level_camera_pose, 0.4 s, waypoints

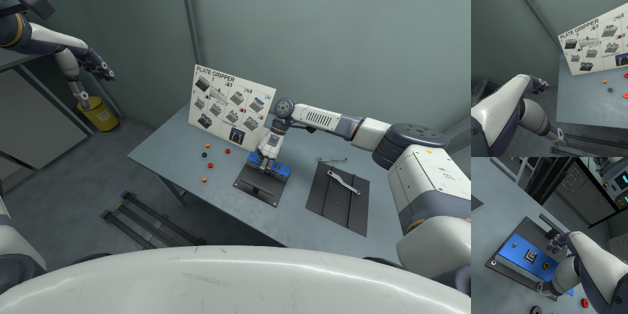R 140 551 362, -3 100 2, -48 1 -88, 69, tips 15 4 124, 24 89 125, 6 89 125, -10 41 62, -22 39 56. L -331 215 354, 0 100 0, -1 0 -100, 96, tips 15 12 123, 21 -106 124, 4 -106 125, -13 -107 122, -28 -104 102. Camera 627, 0 82 58, 100 0 0
R535638340497600502452501412069t500500500i500500500m500500500r500500500l500500500 L417554339500600500499500400096t500500500i500500500m500500500r500500500l500500500

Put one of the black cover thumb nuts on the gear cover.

R520629345497600503430500429069t500501500i500501500m500501500r500500503l501500502 L417554338
